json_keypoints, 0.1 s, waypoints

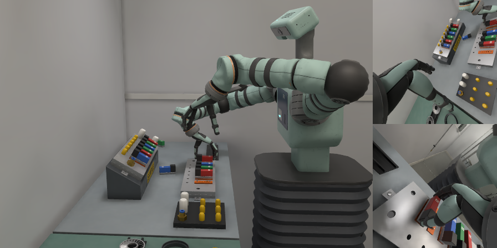R 369 -168 63, 1 2 -100, -100 1 -1, 61, tips 12 4 105, 17 77 106, 4 78 105. L 371 297 298, 0 0 -100, -88 48 0, 81, tips 13 10 103, 18 -89 104, 3 -90 105. Base. Camera 344 1320 549, 7 -97 -22, -100 -7 0
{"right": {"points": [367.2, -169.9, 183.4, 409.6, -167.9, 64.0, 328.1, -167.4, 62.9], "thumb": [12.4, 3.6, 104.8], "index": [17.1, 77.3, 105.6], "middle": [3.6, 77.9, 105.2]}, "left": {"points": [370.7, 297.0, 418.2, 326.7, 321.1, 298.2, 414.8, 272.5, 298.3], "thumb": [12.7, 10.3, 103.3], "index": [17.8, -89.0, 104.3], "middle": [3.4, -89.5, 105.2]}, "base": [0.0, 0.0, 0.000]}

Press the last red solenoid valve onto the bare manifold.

{"right": {"points": [367.0, -169.7, 170.8, 402.0, -167.7, 51.3, 335.4, -167.3, 50.3], "thumb": [15.6, 47.4, 93.6], "index": [16.6, 47.4, 101.7], "middle": [3.9, 61.6, 103.3]}, "left": {"points": [370.3, 296.5, 418.4, 326.5, 320.5, 298.3, 414.7, 272.1, 298.5]}, "base": [-0.4, 0.7, 0.000]}
